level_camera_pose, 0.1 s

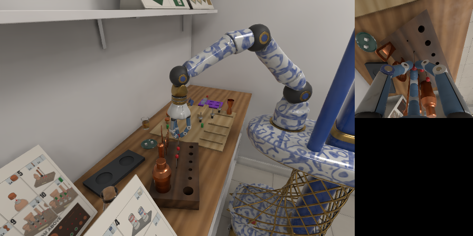R 0 458 670, -2 100 -2, 42 0 -91, 7, tips 0 -10 146, 10 6 146, -11 7 146. Base. Camera 616, -1 49 87, 100 1 0
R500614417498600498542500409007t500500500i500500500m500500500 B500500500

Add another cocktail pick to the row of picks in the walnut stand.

R500617417498600498542500409000t500508496i490494494m511494494
